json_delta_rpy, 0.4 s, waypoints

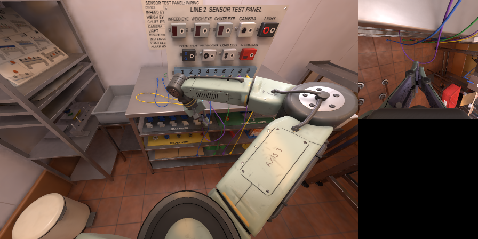R 677 -46 883, 14 -55 -82, 20 -80 57, 0. Base. Head 10 45. Camera 236 14 1315, 70 12 -71, 17 -99 0

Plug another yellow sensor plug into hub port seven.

{"arm": {"position": {"x": 14.6, "y": -57.7, "z": -93.3}, "rotation": {"roll": -0.4, "pitch": 0.4, "yaw": -0.1}}, "base": {"forward": 0.1, "left": -0.1, "turn_left": 0.0}, "head": {"pan": -0.1, "tilt": -0.1}}
